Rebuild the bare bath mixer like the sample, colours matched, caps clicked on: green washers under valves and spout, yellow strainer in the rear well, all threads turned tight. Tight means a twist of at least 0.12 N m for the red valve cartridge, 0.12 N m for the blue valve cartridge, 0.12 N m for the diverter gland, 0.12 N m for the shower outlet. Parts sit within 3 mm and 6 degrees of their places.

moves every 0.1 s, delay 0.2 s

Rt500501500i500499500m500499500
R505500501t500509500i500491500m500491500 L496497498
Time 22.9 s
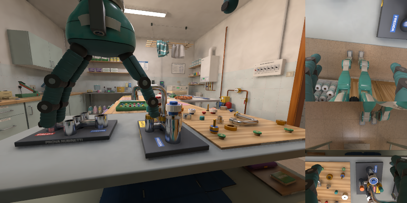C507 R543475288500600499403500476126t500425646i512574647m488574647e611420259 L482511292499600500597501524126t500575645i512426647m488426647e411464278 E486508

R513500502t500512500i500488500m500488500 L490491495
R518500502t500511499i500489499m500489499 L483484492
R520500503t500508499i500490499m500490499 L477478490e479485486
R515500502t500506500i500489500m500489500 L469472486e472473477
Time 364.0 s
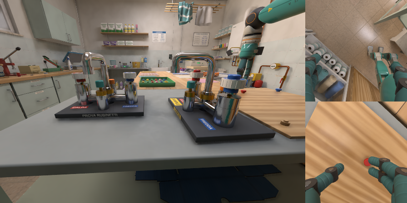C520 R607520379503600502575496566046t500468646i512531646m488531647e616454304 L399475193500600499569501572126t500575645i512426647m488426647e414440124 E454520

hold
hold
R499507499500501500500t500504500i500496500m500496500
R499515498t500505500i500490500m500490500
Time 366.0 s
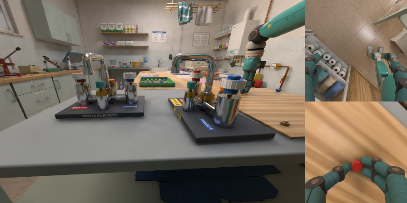C520 R613532380503600502575496566018t500482646i512517647m488517647e615455307 L399475193500600499569501572126t500575645i512426647m488426647e414440124 E454520

Rt500504498i500496498m500497498
R500501500t500509495i500493496m500493496
R500500500t500514494i500490496m500490496
R500494500m500491497e502503497
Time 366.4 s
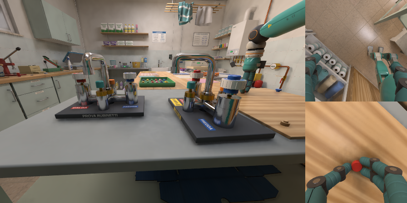C520 R613532380503600502575496566015t500483646i512514647m488515647e615455307 L399475193500600499569501572126t500575645i512426647m488426647e414440124 E454520

R498487499t500512495
R489479497
R479474494
R463475490
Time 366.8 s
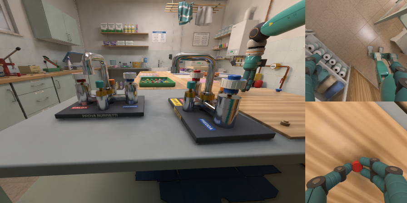C520 R613530380503600503575496566013t500485645i512514646m488515646e616455306 L399475193500600499569501572126t500575645i512426647m488426647e414440124 E454520

R449478487e501498498
R441481486e499499501
R441482485e496497506
R441483485e493496510
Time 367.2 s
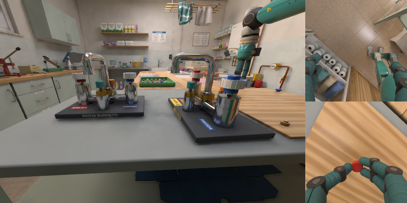C520 R598519376503600503575496566012t500485645i512514647m488515646e617453303 L399475193500600499569501572126t500575645i512426647m488426647e414440124 E454520

R441483485e489495515
R440484485e486494518
R440483485e483493521
R441483485
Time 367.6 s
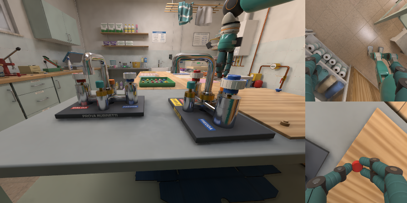C520 R572511369504600503575495566012t500485645i512514647m488515646e614452307 L399476193500600499569501572126t500575645i512426647m488426647e414440124 E454520

R441484485499499501500
R441485485
R441484484
R441484484
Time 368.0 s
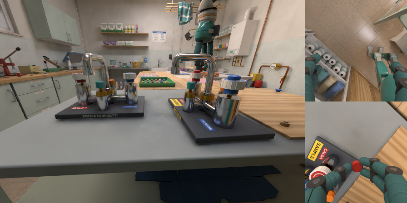C520 R546504363504600503575495566012t500485645i512514647m488515646e604448318 L399476193500600499569501572126t500575645i512426647m488426647e414440124 E454520

R441485485
R440485485
R440485485e452485518
R441485485e451483513
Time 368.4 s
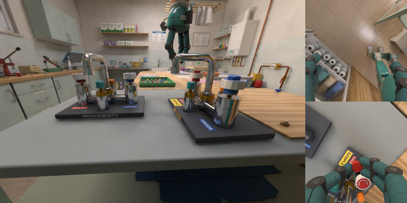C520 R520497356504600503575496567012t500485645i512514647m488515646e588442329 L399476193500600499569501572126t500575645i512426647m488426647e414440124 E454520

R441484484
R441484484
R441485485
R441486485
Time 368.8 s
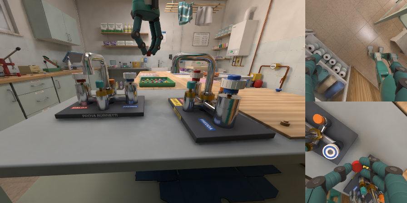C520 R494490349504600502575495566012t500485645i512514647m488515646e565435335 L399475193500600499570501572126t500575645i512426647m488426647e414440124 E454520

R441490484e445492494
R443503484500499501500e445497492
R446518486e450505492
R454529489
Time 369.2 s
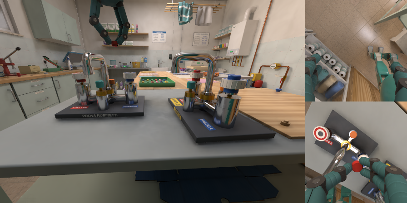C520 R468484342504600502575495566012t500485645i512514647m488515646e540431335 L399475193500600499569501572126t500575645i512426647m488426647e414440124 E454520

R463533491
R477532494
R489525497
R497515500
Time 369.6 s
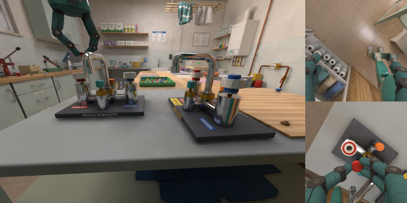C520 R447495337504600503574496567012t500485645i512514647m488515646e520435332 L399475193500600499569501572126t500575645i512426647m488426647e414440124 E454520

hold
hold
hold
R496501504501500500500
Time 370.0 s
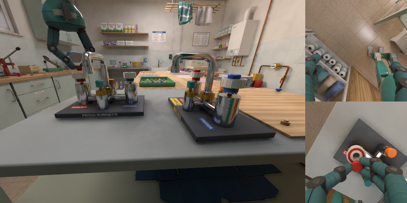C520 R444502336503600503574496567012t500485645i512514647m488515646e517438332 L399475193500600499569501572126t500575645i512426647m488426647e414440124 E454520

R493503507502500500500
R494503506
R496502504
R498502502
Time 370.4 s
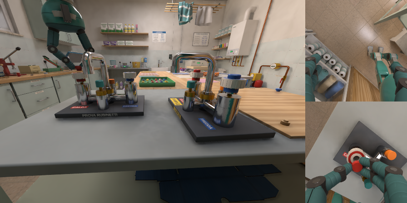C520 R443503338503600504574495567012t500485645i512514647m488515646e515439332 L399475193500600499569501572126t500575645i512426647m488426647e414440124 E454520

R500503500
R500503500
R500502500
R500501500
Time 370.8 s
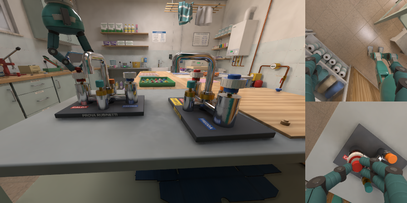C520 R442504339503600504574495567012t500485645i512514647m488515646e514440331 L399475193500600499569501572126t500575645i512426647m488426647e414440124 E454520

hold
hold
Rt500505498i500495498m500495498
Rt500501500i500499500m500499500
Rt500499500i500502500m500502500
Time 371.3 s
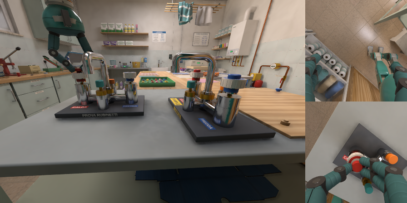C520 R442504339503600505574495567012t500485645i512514647m488515646e514440332 L399475193500600499569501572126t500575645i512426647m488426647e414440124 E454520

Rt500498500i500503500m500503500
Rt500497500i500504500m500504500
Rt500497500
Ri500504500
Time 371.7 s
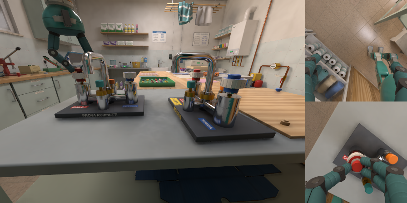C520 R442504339503600505574495567017t500483645i512516647m488517646e514440332 L399475193500600499569501572126t500575645i512426647m488426647e414440124 E454520

Rt500498500
Rm500501500
hold
R500498500
R500495500
R501493501
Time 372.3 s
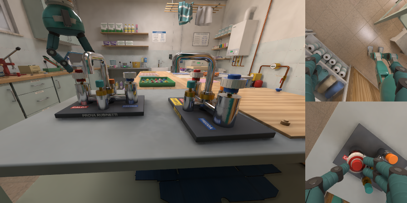C520 R442504339503600505574495567024t500479645i512521647m488520647e514440332 L399475193500600499569501572126t500575645i512426647m488426647e414440124 E454520

R502493502498500500500
R505495504
R508499508
R509500509
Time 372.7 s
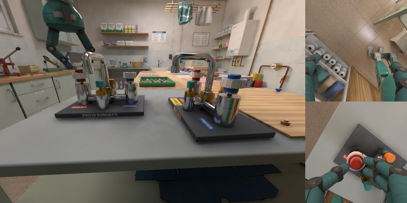C520 R442502339503600503574496567025t500479645i512521647m488520647e515439331 L399475193500600499569501572126t500575645i512426647m488426647e414440124 E454520

R508501508
R505501505
hold
hold
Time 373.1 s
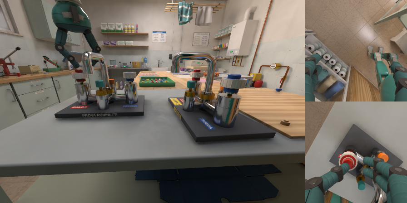C520 R446501343503600503574496567025t500479645i512521647m488520647e518439333 L399475193500600499569501572126t500575645i512426647m488426647e414440124 E454520

hold
R500503500
R500506500
R500509500
R501511500t500499501
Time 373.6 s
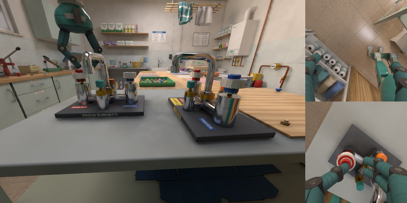C520 R446502343503600503574496567025t500479645i512521647m488520647e518440333 L399475193500600499569501572126t500575645i512426647m488426647e414440124 E454520

R501514501t500497501
R502516502t500496502
Rt500494503
Rt500493504
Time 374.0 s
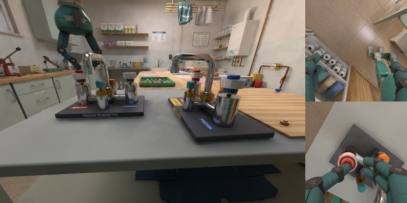C520 R445503343501600503574497567021t500482643i512521647m488520647e519441334 L399475193500600499569501572126t500575645i512426647m488426647e414440124 E454520

R503509503t500492504
R503504503t500491505
R502499502e496495497
R501494501t500492503
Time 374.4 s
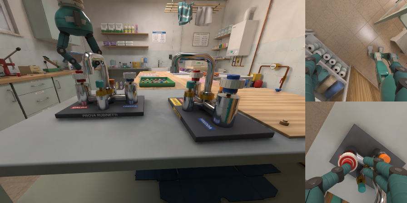C520 R445503343501600502574498567022t500482644i512521647m488520647e519441334 L399475193500600499569501572126t500575645i512426647m488426647e413440124 E454520

R500495500t500494502
Rt500501499
Rt500504498
Rt500505498
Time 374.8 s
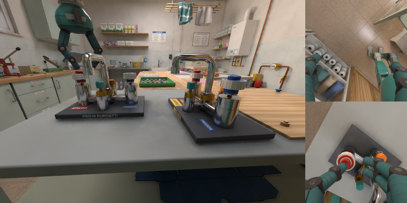C520 R446502343503600502574496567030t500473648i512521647m488520647e519439333 L399476193500600499569501572126t500575645i512426647m488426647e414440124 E454520

R500498500
R503491500
R508482501
R519474504
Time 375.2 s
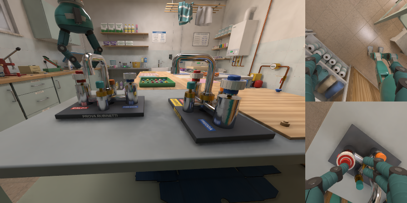C520 R446501343503600503574496567026t500478646i512521647m488520647e519439333 L399476193500600499569501572126t500575645i512426647m488426647e414440124 E454520

R530471506
R543476509500501500500
R553485510
R559496512
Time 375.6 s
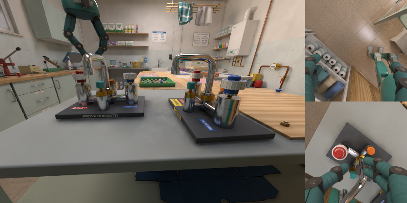C520 R454491345503600503574496567025t500478646i512521647m488520647e527435334 L399476193500600499569501572126t500575645i512426647m488426647e414440124 E454520

R560505512
R560510512499501499500e556504499
R559510512
R559510511500501499500
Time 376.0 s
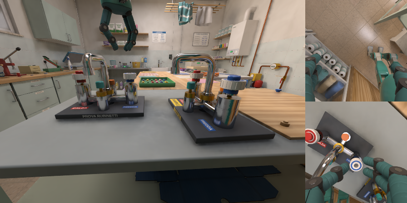C520 R479488349503600503575496566025t500478646i512521647m488520647e551434337 L399476193500600499569501572126t500575645i512426647m488426647e414440124 E454520

R560510512
R560510512
R560510512500501500500
R560510512
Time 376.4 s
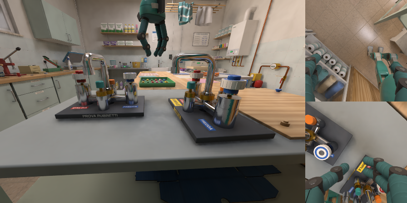C520 R505492354503600503576496565025t500478646i512521647m488520647e575438333 L399476193500600499569501572126t500575645i512426647m488426647e414440124 E454520

R560510512500501499500
R560510511
R560510512e535515474
R560510512500501500500
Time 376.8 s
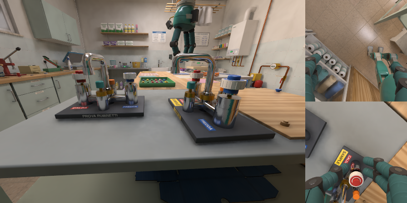C520 R528496359503600502576496565025t500478646i512521647m488520647e596444324 L399476193500600499569501572126t500575645i512426647m488426647e414440124 E454520

R559510512
R560510511500501499500
R560510511e519510477
R560510512e516510479
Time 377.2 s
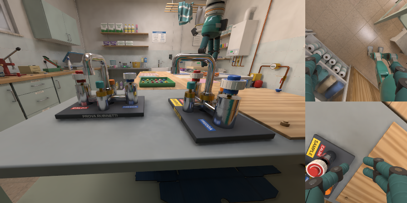C520 R558501365502600502577497564025t500478646i512521647m488520647e610450312 L399476193500600499569501572126t500575645i512426647m488426647e414440124 E454520

R559510512501501499500e512507482
R560510512e509505485
R560509511e507504489
R560509511e505503492
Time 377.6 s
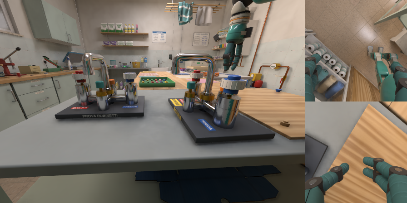C520 R584506370503600502578496563025t500478646i512521647m488520647e617454303 L399475193500600499570501572126t500575645i512426647m488426647e414440124 E454520

R559510511500501500500e501501499
R556510511e498501504
R552509511e496502507
R543507509e496502509
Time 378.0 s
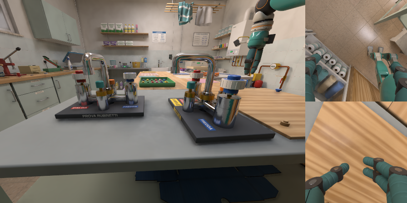C520 R610510375502600502578497562025t500478646i512521647m488520647e619455299 L399475193500600499569501572126t500575645i512426647m488426647e414440124 E454520

R533505506
R518503504
R505501502500501499500
hold
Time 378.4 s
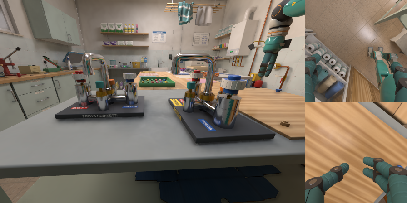C520 R628513378502600502579497562025t500478646i512521647m488520647e617456303 L399475193500600499569501572126t500575645i512426647m488426647e414440124 E454520

hold
hold
B497496501
B491490502
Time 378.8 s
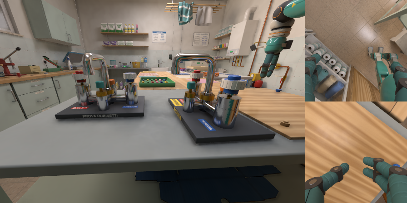C520 R631513379503600502579496561025t500478646i512521647m488520647e617456304 L399476193500600499569501572126t500575645i512426647m488426647e414440124 E454520

B484483504
B479477505
B474472506
B471469507
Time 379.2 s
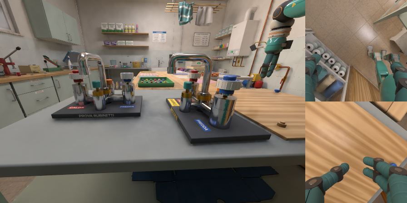C520 R631513379504600502579496561025t500478646i512521647m488520647e619456304 L399476193500600499570500572126t500575645i512426647m488426647e416440124 E454520

B470467508
B470467508
B471468508
B474471507
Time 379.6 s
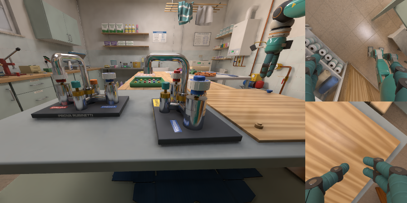C520 R631513379503600502579496561025t500478646i512521647m488520647e617456304 L399476193500600499569501572126t500575645i512426647m488426647e414440124 E454520

R499500500 B478476506
B483482504
B489488503
hold
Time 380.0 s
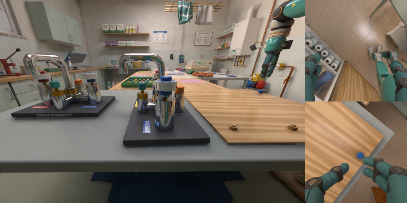C520 R631514379503600502579496561025t500478646i512521647m488520647e616456304 L399475193500600499569501572126t500575645i512426647m488426647e413440124 E454520

hold
hold
hold
hold
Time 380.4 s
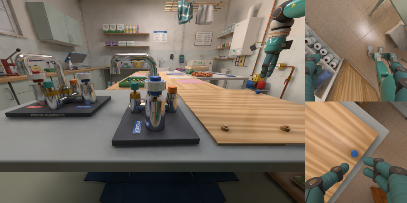C520 R631514379503600502579496561025t500478646i512521647m488520647e617456304 L399476193500600499569501572126t500575645i512426647m488426647e414440124 E454520

hold
hold
hold
R499507500
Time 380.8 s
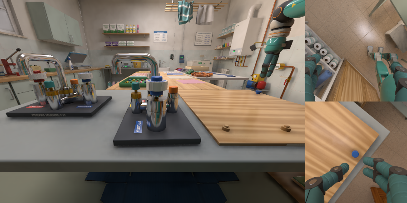C520 R631514379503600502579496561025t500478646i512521647m488520647e617456304 L399476193500600499569501572126t500575645i512426647m488426647e414440124 E454520

R499515500
R499520501
R498520501
R498512500
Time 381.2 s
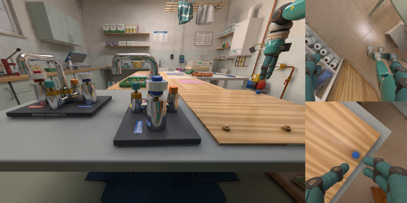C520 R631517379503600502579496561025t500478646i512521647m488520647e617456304 L399476193500600499569501572126t500575645i512426647m488426647e414440124 E454520

R499504500
hold
hold
R501507500
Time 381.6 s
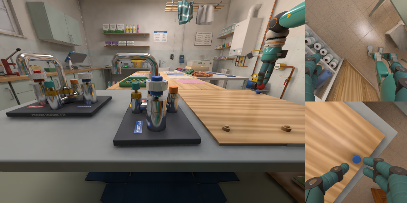C520 R630522379503600502579496561025t500478646i512521647m488520647e617458304 L399476193500600499569501572126t500575645i512426647m488426647e414440124 E454520

R501514499
R501518500
R501519500e500509501
R500516500
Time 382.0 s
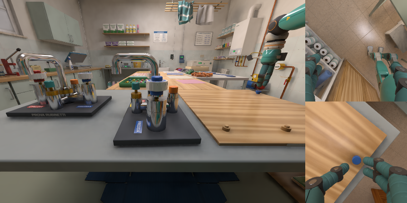C520 R631524379503600502579496561025t500478646i512521647m488520647e617458304 L399476193500600499569501572126t500575645i512426647m488426647e414440124 E454520

R500511500
R500505500
hold
hold
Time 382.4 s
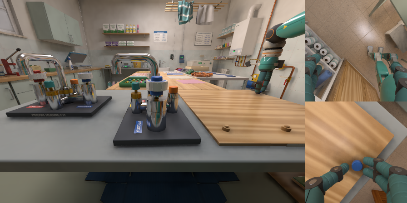C520 R631532379503600502579496561025t500478646i512521647m488520647e617461305 L399476193500600499569501572126t500575645i512426647m488426647e414440124 E454520

R501500500
hold
R500500500t500505500i500495500m500496500
Rm500495500
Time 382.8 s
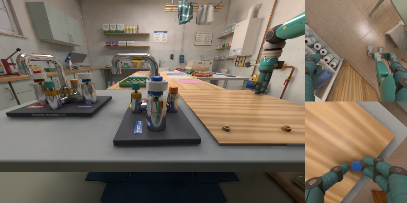C520 R631533379503600502579496561025t500478646i512521647m488520647e617461305 L399476193500600499569501572126t500575645i512426647m488426647e414440124 E454520

Rt500505500i500494500m500495500
Rt500505500i500494500m500495500
Rt500501500i500494500m500499500
Rt500501500i500499500
